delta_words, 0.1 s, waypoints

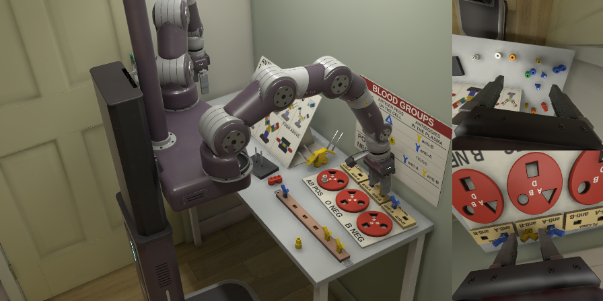R 392 1094 1283, 13 99 5, -38 0 93, 44. L -179 964 1780, 0 100 0, -40 0 91, 94. Base. Camera 1164, -5 58 81, 100 8 0

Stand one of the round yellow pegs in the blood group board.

R left 14 up 4 near 7 tipaway 0 L left 1 tipaway 0 B501500501
